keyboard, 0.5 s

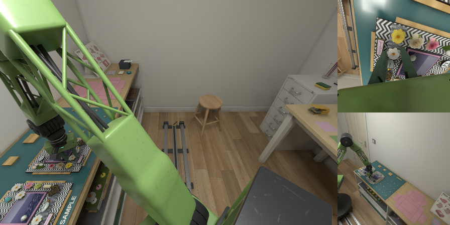R -479 630 417, 0 100 0, -87 0 -49, 32. Base. Camera 671, 0 63 78, 100 0 0

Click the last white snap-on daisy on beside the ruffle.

> f9 x5
